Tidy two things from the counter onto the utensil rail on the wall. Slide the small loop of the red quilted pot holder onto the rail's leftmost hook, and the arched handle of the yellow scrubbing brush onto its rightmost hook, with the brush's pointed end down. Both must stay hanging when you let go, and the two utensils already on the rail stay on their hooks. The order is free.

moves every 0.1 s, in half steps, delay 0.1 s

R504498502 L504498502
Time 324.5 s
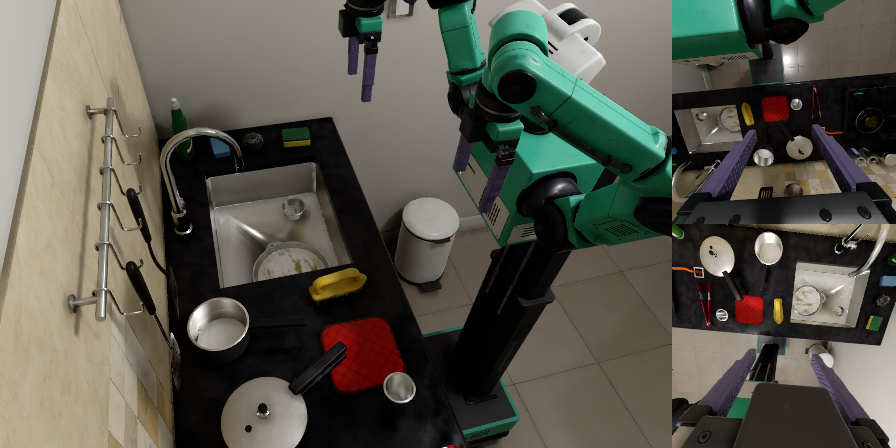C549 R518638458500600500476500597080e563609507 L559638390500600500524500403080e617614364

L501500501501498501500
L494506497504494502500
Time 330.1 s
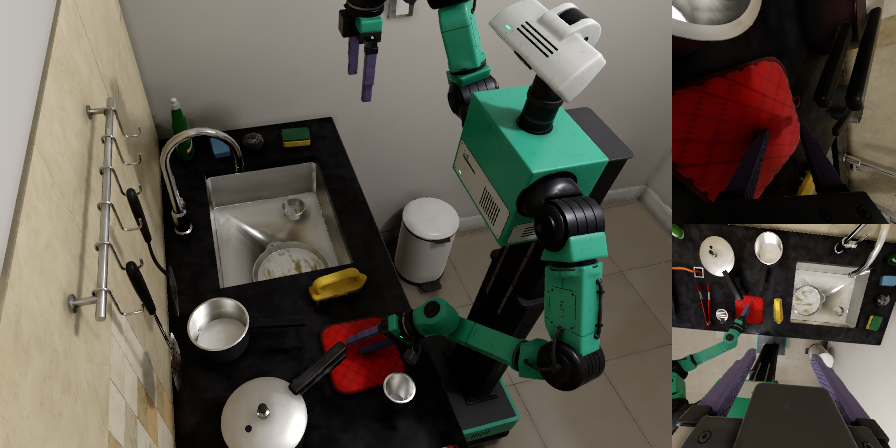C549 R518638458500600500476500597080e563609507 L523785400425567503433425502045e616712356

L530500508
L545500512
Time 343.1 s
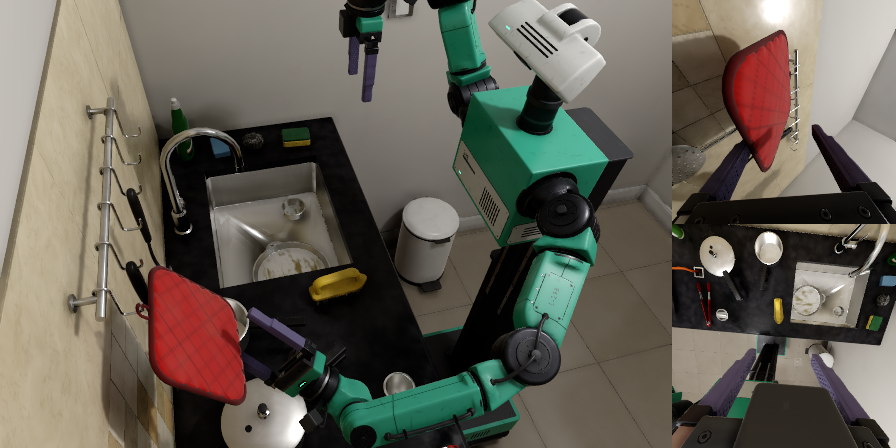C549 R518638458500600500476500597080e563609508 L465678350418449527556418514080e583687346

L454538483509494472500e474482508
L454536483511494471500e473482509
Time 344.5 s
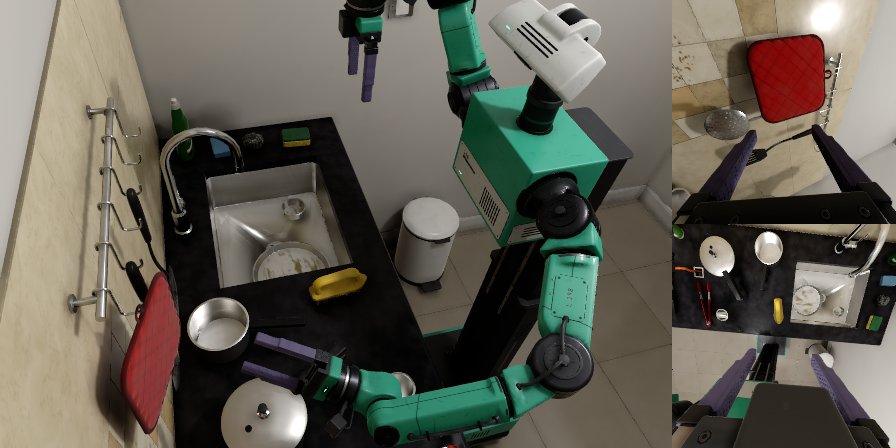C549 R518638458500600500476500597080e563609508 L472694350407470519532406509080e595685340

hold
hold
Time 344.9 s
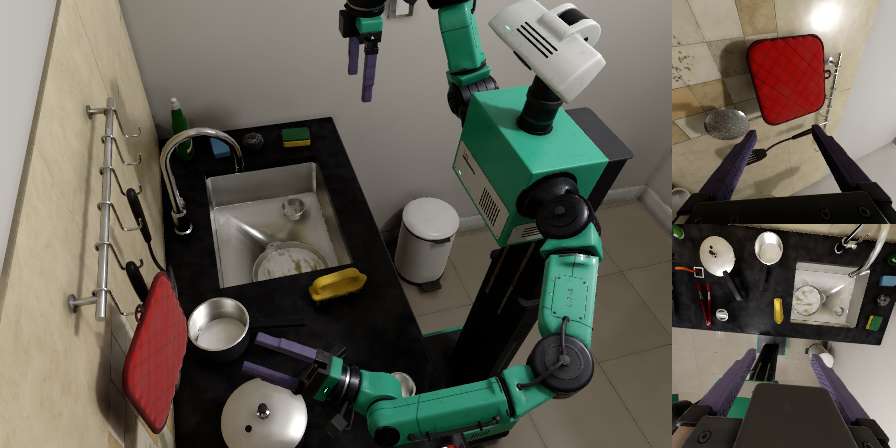C549 R518638458500600500476500597080e563609508 L472694349407469519533406509080e595685340

hold
hold
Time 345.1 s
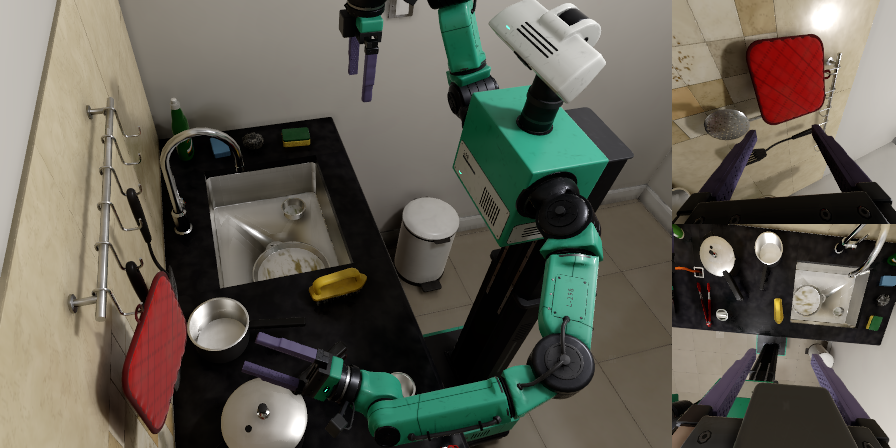C549 R518638458500600500476500597080e563609508 L472694349407470519532406509080e596685340

L503498503
hold
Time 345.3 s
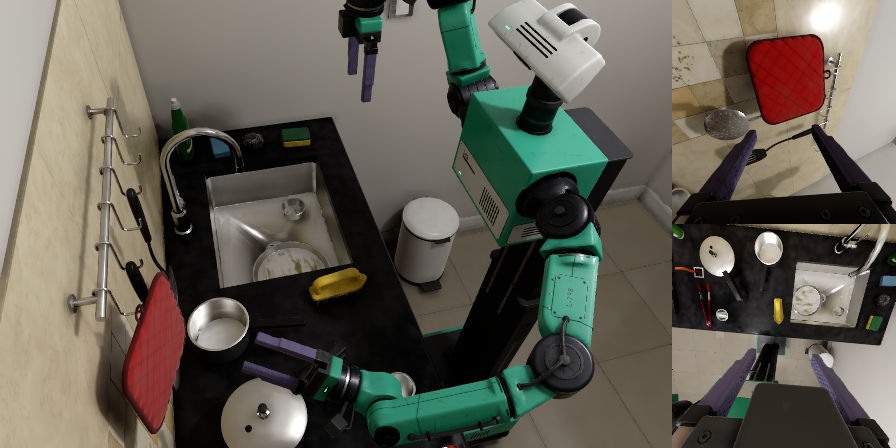C549 R518638458500600500476500597080e563609508 L472694349407470519532406509080e596685340

hold
R501502501
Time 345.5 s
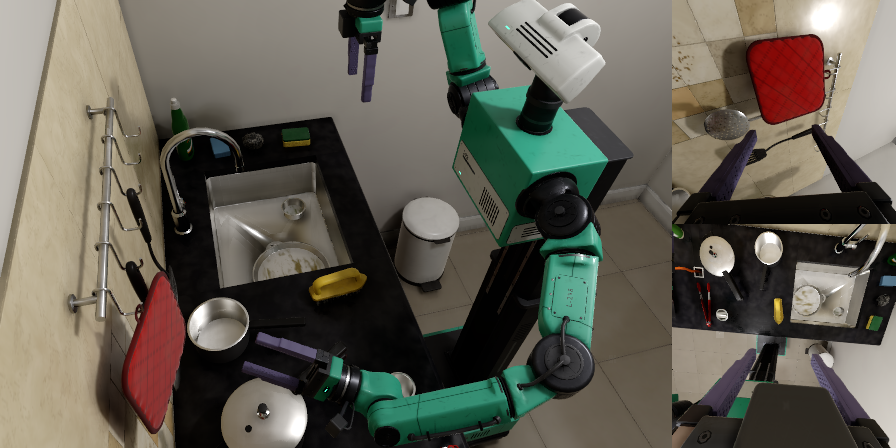C549 R518638458500600500476500597080e563609508 L472694349407469519533406509080e596685340

R499508496499502496500
R496516490497504494500
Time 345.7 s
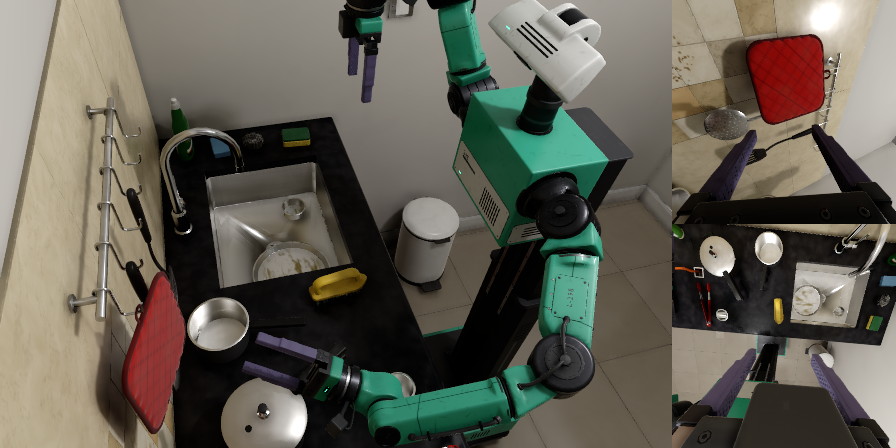C549 R518639457501600500476501597080e563609507 L472694350407469519533406509080e596685340

R493524487497504491500e472512497
R492530483496504487500e462518498
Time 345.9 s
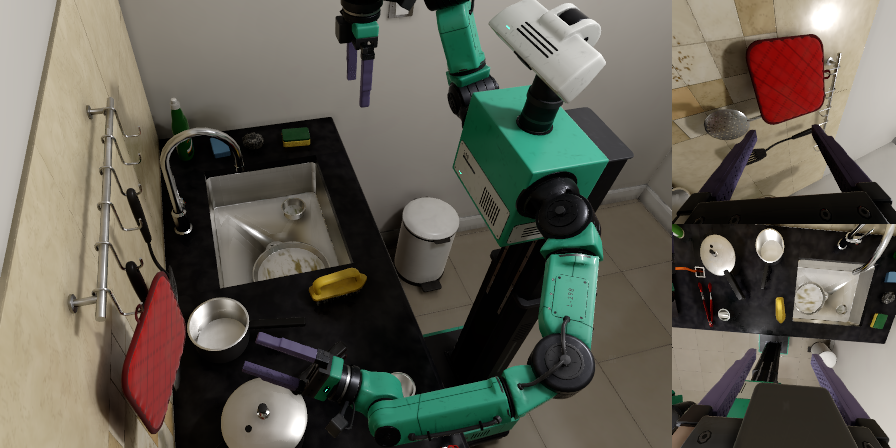C549 R517641455505600499478502597080e560610507 L472694349407470519532406509080e596685340

R489536480495506486500e460520496
R491542476493508484500e456524495
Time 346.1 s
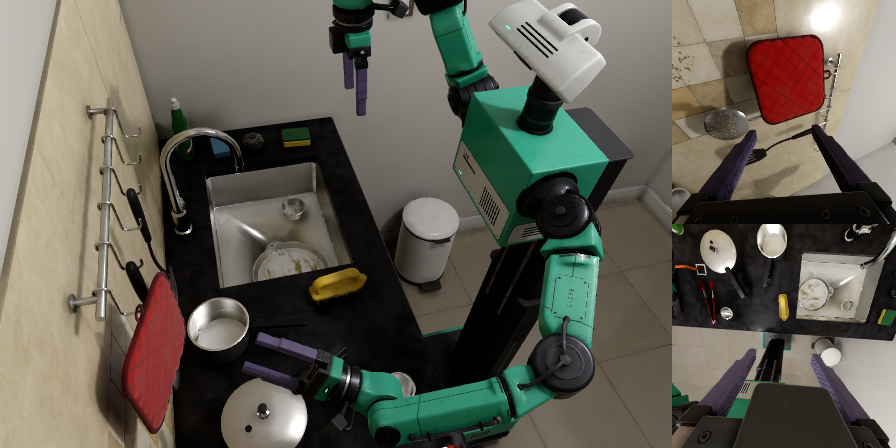C549 R515645453510599497480505598080e556612506 L472694349407470519532406509080e596685340

R493548473493510481500e452530493
R495552472492512477500e449536493
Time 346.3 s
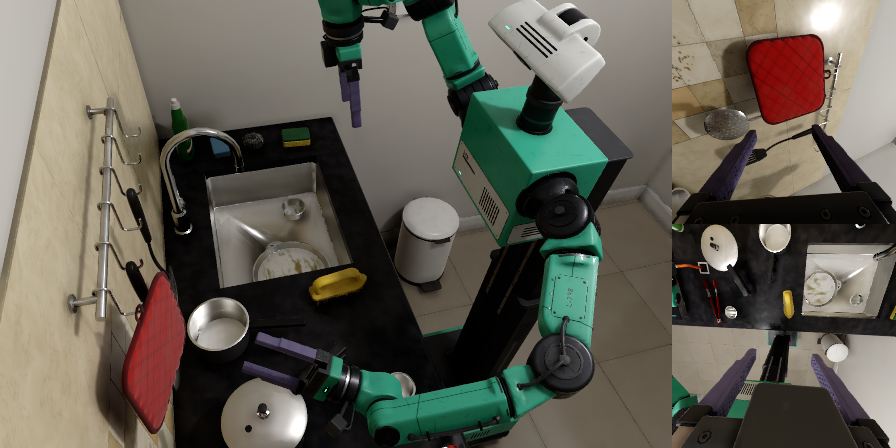C549 R514651449517598494484508598080e551615506 L472694350407470519532406509080e596685340

R495558469492514474500e445544495
R495564469492516472500e442550495
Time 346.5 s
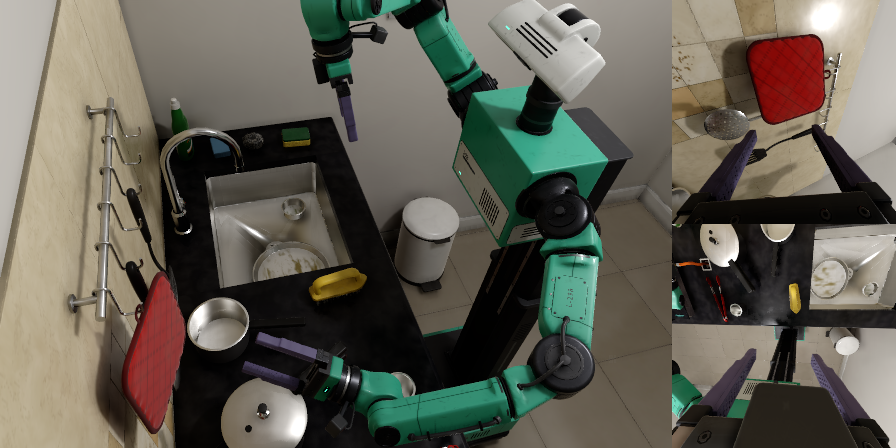C549 R514657445526596491490512599080e545620505 L472694349407470519532406509080e596685340

R496568467494520470500e445558495
R501568466494522467500e448564495
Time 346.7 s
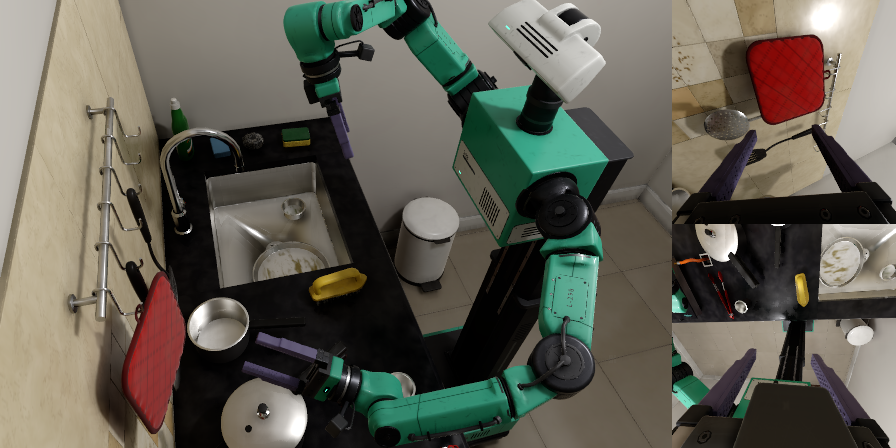C549 R513665441537592486499515599080e539626505 L472694349407470519532406509080e596685340

R503570469494524465500e451572498
R506574469494528462500e453578500
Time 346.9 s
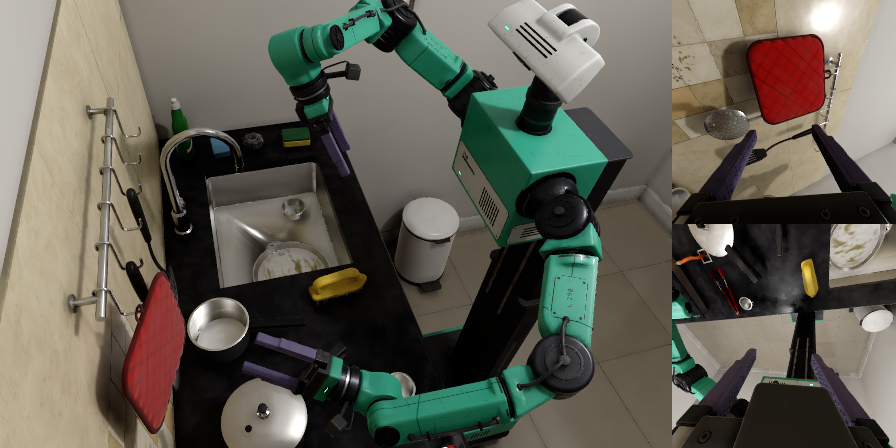C549 R513673437547586481511516598080e533634504 L472694349407470519532406509080e596685340

R509574472497530459500e458586502
R509574475498530458500e466590502
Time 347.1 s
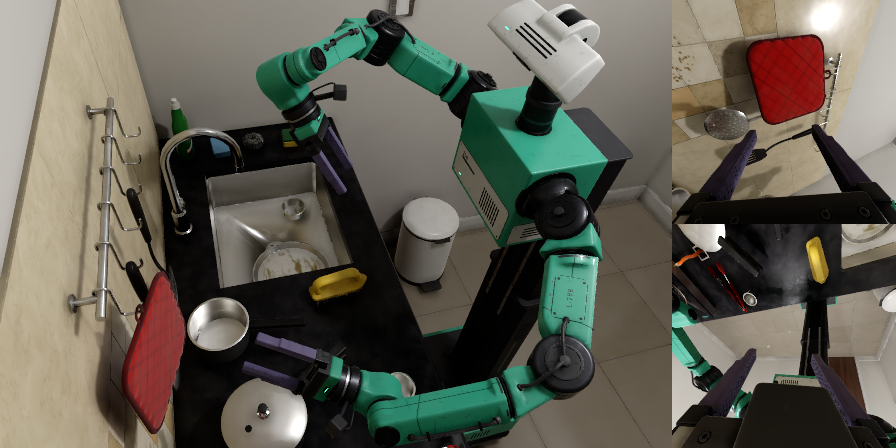C549 R514681434558577474524514596080e529643505 L472694349407470519532406509080e596685340

R510578479501532455500e473596504
R510578482504536452500e481598507
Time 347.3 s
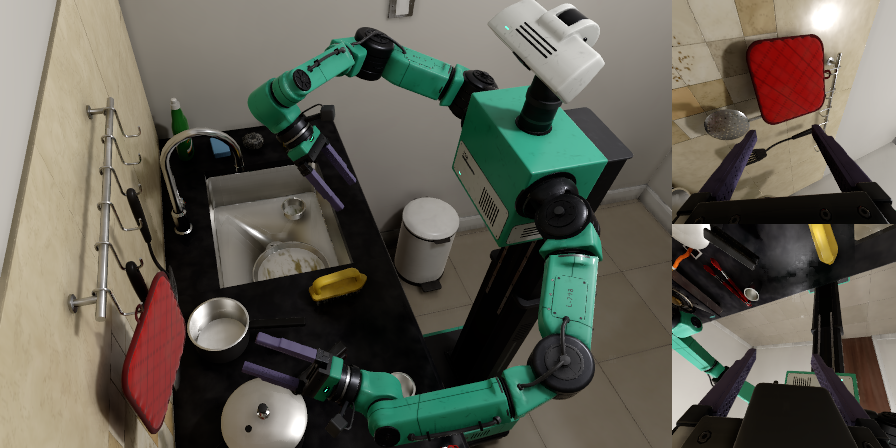C549 R514690431567567467538508592080e526653505 L472694349407470519532406509080e596685340

R512578486505536451500e489596508
R513578490507536449500e501596513
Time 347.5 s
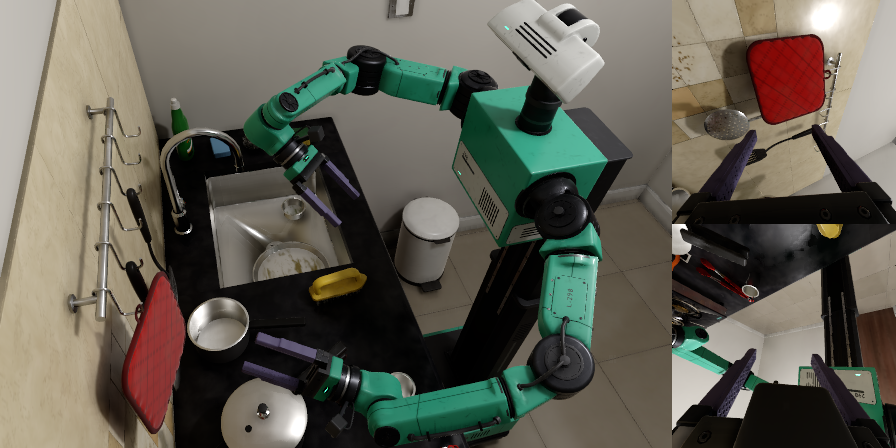C549 R515699429573554458551497586080e525664507 L472694349407470519532406509080e596685340

R511578497511538448500e511594517
R504574504514540448500e519590520
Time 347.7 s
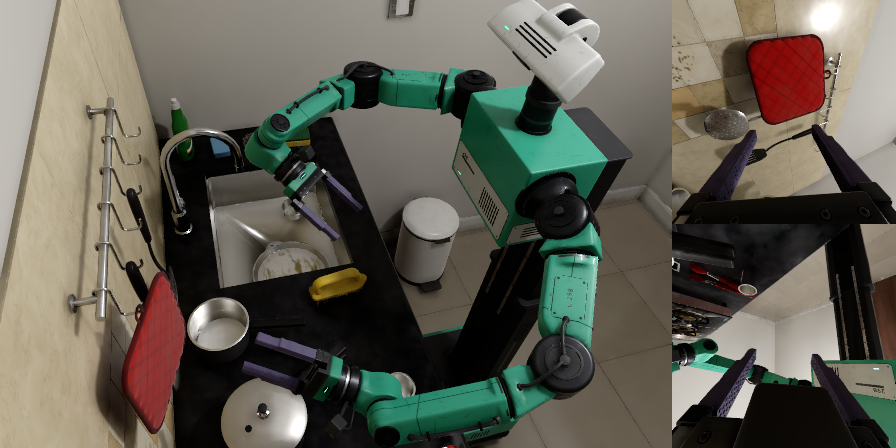C549 R516707428576541450561483578080e526674509 L472694349407470519532406509080e596685340

R495568513515544447500e525584523
R491568520518544444500e533582523
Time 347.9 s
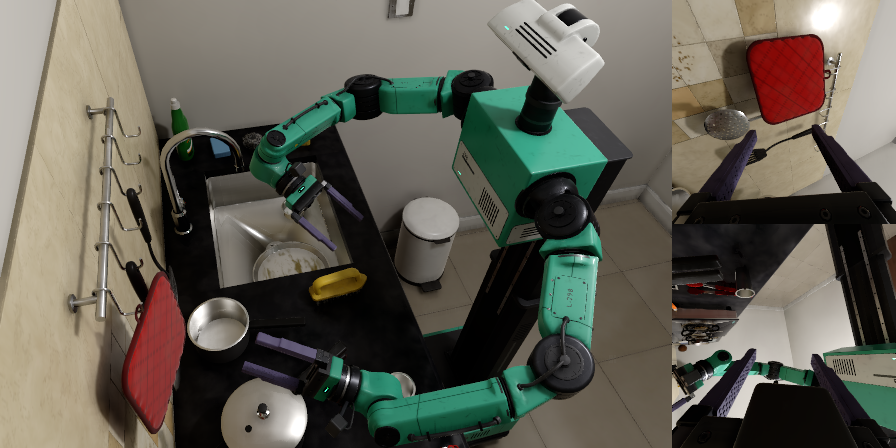C549 R516715429574529439567465565080e528684512 L472694349407470519532406509080e596685340

R491570528520542445500e538574525
R492574535520540445500e542564526
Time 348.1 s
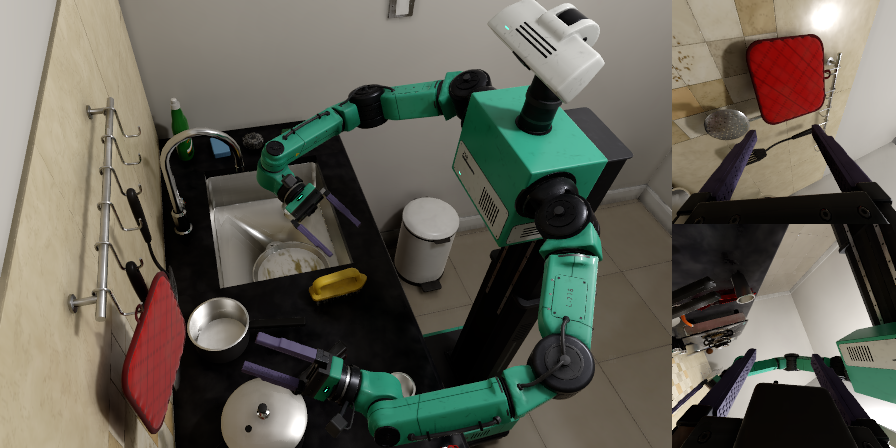C549 R514723432568518429567446551080e533692515 L472694350407470519532406509080e596685340

R495574541521538447500e545556526
R499574545522536448500e548548526
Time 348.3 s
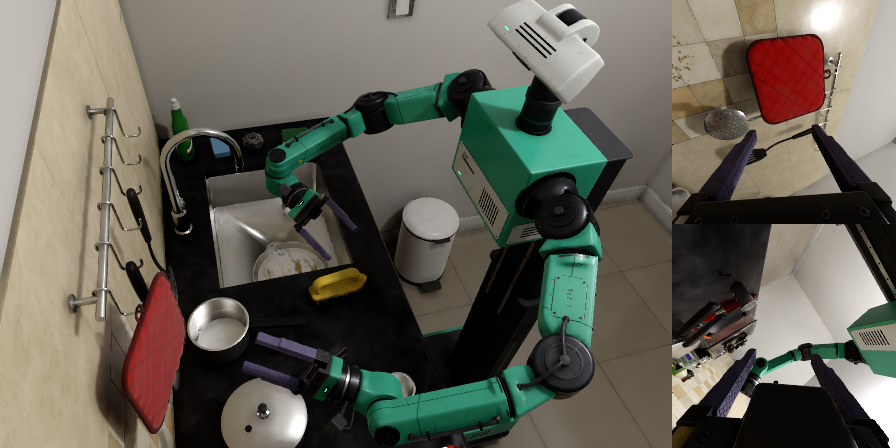C549 R513731436560511421560429536080e538698518 L472694350407470519532406509080e596685340

R502574548522534451500e546540525
R505570551519530454500e546534522
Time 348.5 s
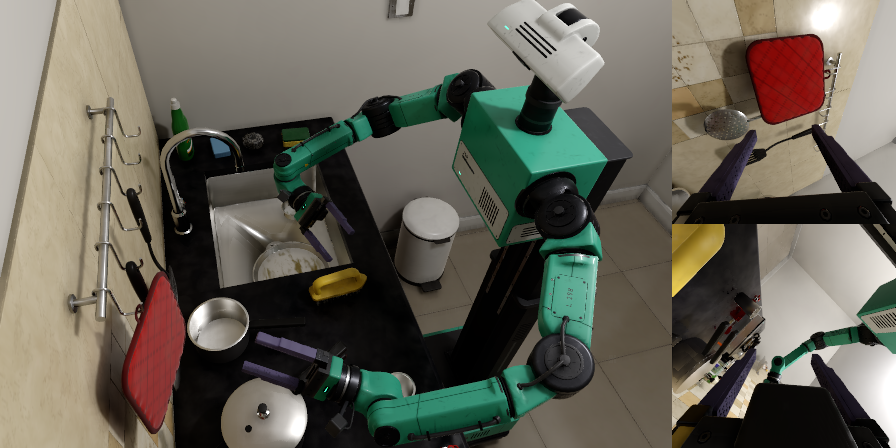C549 R513740442551507414549416522080e543703521 L472694350407470519533406509080e596685340

R509566553518528458500e542528521
R510562551518526461500e539522521
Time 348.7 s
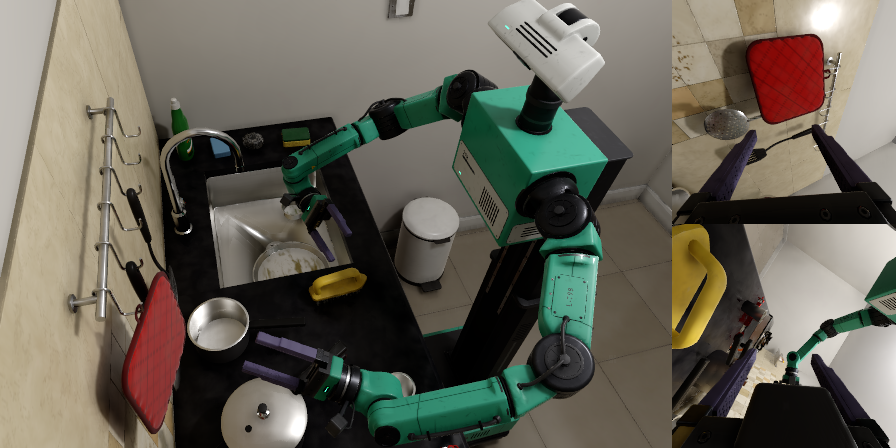C549 R514747447543505410536407511080e548706524 L472694350407470519532406509080e596685340

R513554548516522465500e535518519
R515548544515518469500e532514516
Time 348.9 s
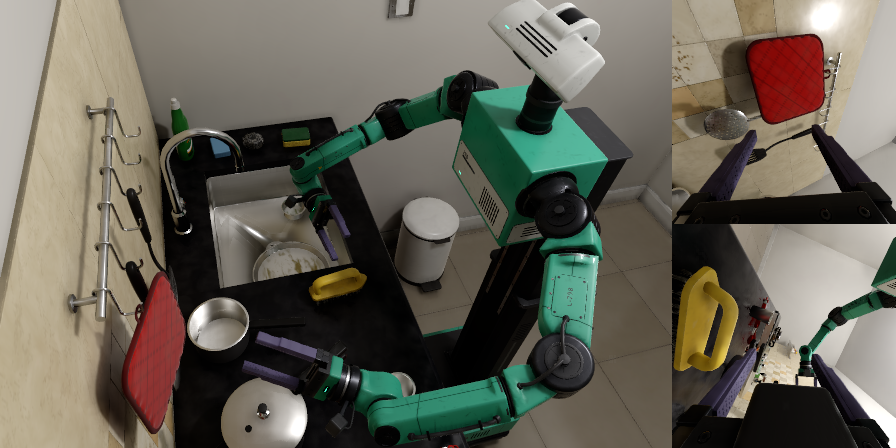C549 R515754453535506407523403502080e552708527 L472694350407470519532406509080e596685340

R513540540512516475500e527510513
R512534536510514479500e521506510
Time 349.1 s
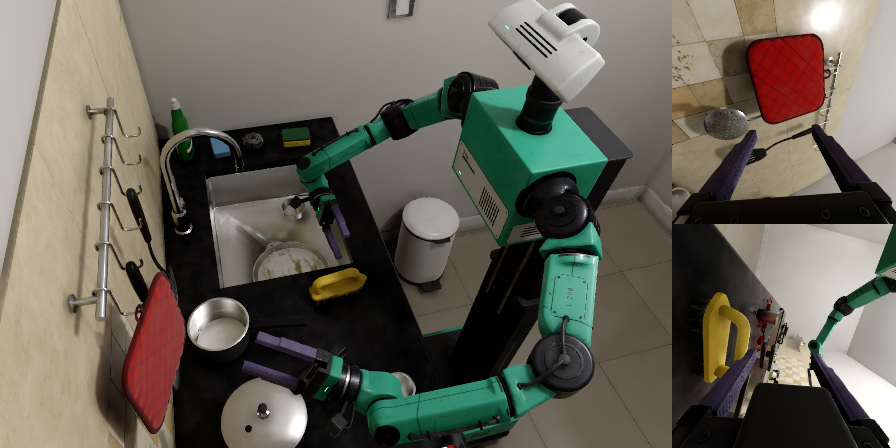C549 R516759457530507405513401497080e556709529 L472694350407470519532406509080e596685340

R512526527509510483500e515504507
R510516519506506489500e511504503
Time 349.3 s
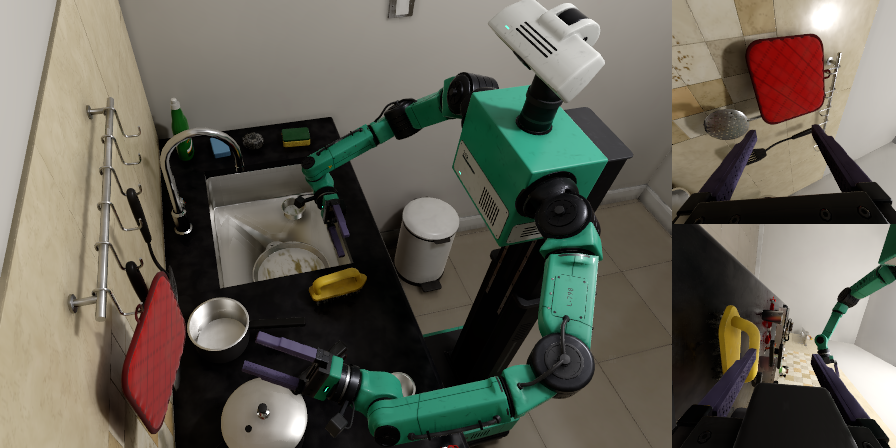C549 R517762461526508404506400493080e558709530 L472694350407469519533406509080e596685340

R505508511502504493500
R504502504500502497500
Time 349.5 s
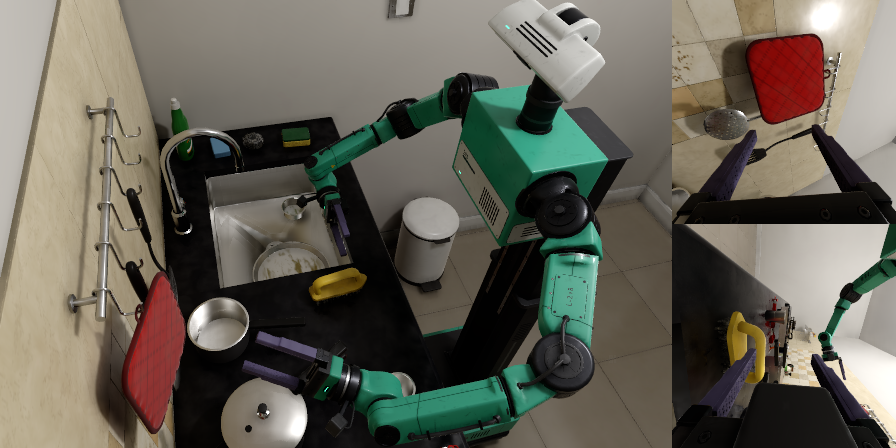C549 R517763462525509403502400492080e559710530 L472694350407470519533406509080e596685340

hold
hold
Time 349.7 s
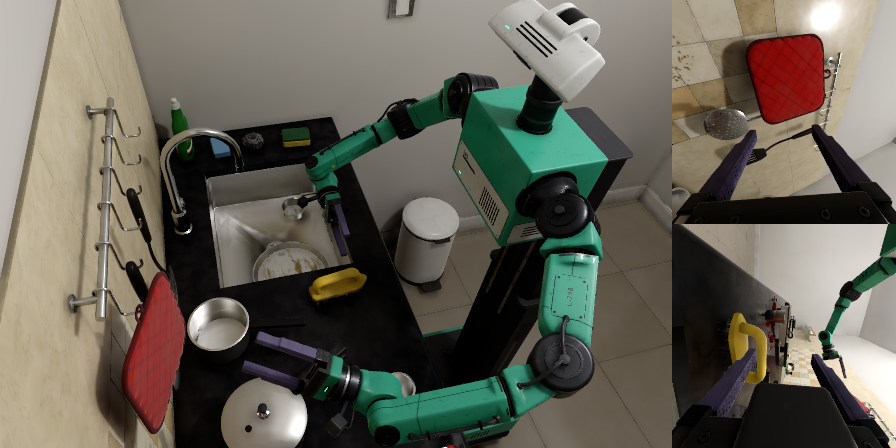C549 R517763462525509403502400492080e559710530 L472694350407470519532406509080e596685340

hold
hold
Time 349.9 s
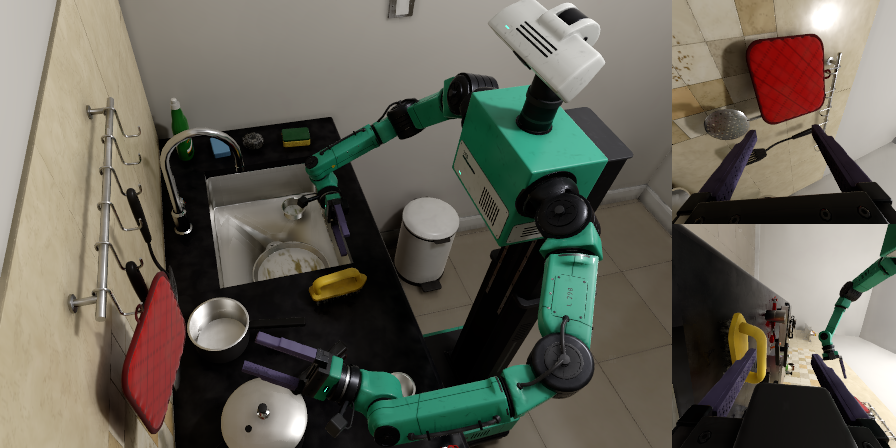C549 R518763462525509403502400492080e559710530 L472694350407470519532406509080e596685340

hold
R504496502
